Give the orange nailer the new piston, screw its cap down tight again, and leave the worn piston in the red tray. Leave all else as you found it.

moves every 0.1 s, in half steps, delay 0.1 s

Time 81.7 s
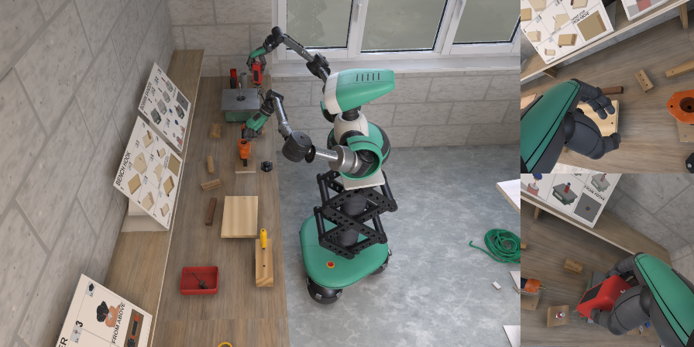C543 R490758723499600500404499528035t518521624i521572626m504571625r488567621l472568609e570765744 L485794629500600500589500545028t515475624i524432625m507431625r490460566l479461560e529749555

B500441501
B500439501
B501437501
B500435501
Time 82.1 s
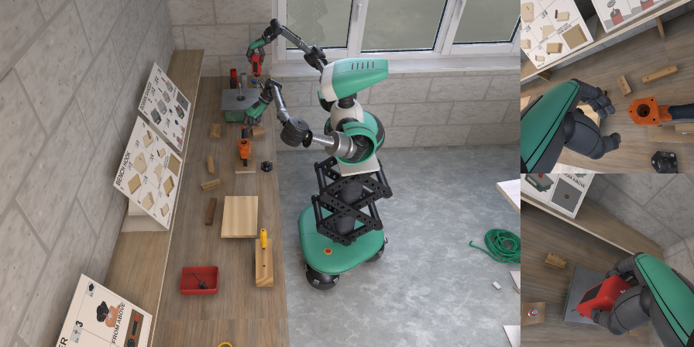C543 R489758746499600500404499527035t518521624i521572626m504571625r488567621l472568609e568765768 L484794653501600500589500545028t515475624i524432625m507431625r490460566l479461560e528749578

B501435501
B500436501
B501437501
B500439501
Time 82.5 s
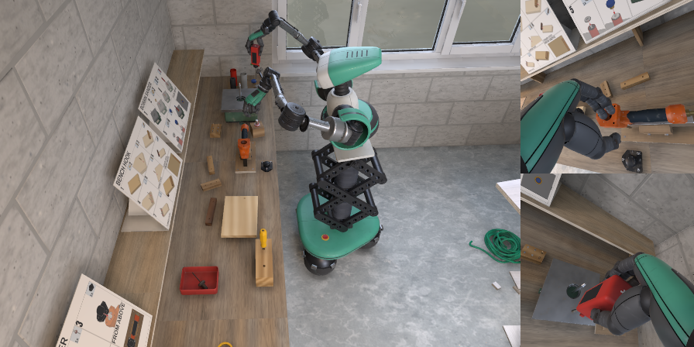C543 R487758772499600500404499527035t518521624i521572626m504571625r488567621l472568609e567765793 L483794679501600500589500546028t515475624i524432625m507431625r490460566l479461560e527749604

B500441501
B500444501
B501447501
B501451501
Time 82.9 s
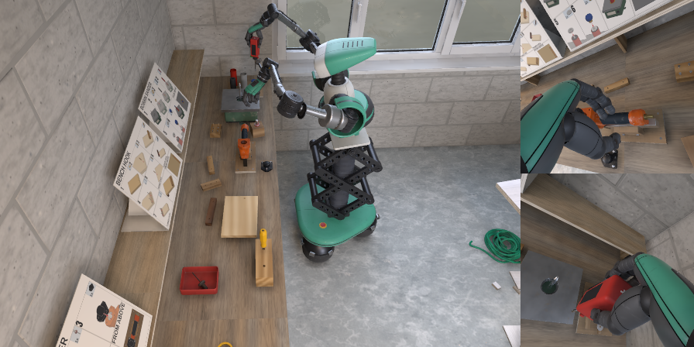C543 R486758798499600500404499527035t518521624i521572626m504571625r488567621l472568609e565765822 L482794704500600500589500546028t515475624i524432625m507431625r490460566l479461560e526749633

B500456500
B500462500
B500467500
B500473501
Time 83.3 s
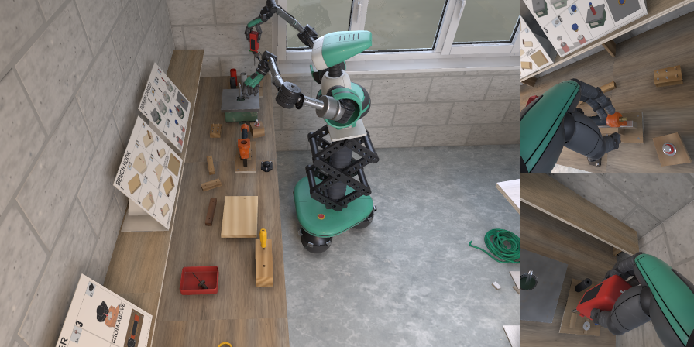C543 R485758812499600500404499527035t518521624i521572626m504571625r488567621l472568609e564765835 L481794719501600500589500546028t515475624i524432625m507431625r490460566l479461560e526749645

B500479501
B500486500
B500492500
hold
